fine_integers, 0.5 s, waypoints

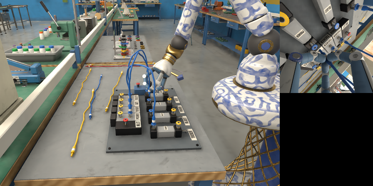R 490 -55 917, 56 39 -73, 66 32 68, 8, tips 0 -11 130, 10 4 133, -13 5 132. Base. Camera 566 752 1309, -4 -89 -45, -100 4 -1
49006,-5497,91711,13760,22913,9537,775,0,-1051,12996,1047,439,13259,-1300,452,13209,0,0,0

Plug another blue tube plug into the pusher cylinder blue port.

48680,-5799,90379,13439,23016,8580,0,0,-1063,13034,437,316,12855,-695,388,12835,-27,22,0
